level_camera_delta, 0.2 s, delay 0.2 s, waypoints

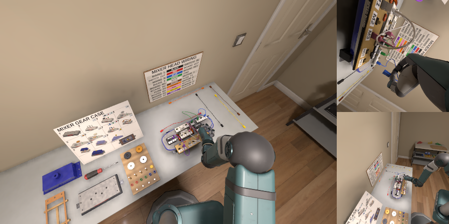R 261 750 360, 70 30 65, -69 1 73, 0, tips 17 42 106, 19 51 108, 7 46 62. Base. Head 82 58. Camera 931, 0 85 53, 100 0 0

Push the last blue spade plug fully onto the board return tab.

R500540500496498494501t502513491i503487491m500500499 B500500500 E497500
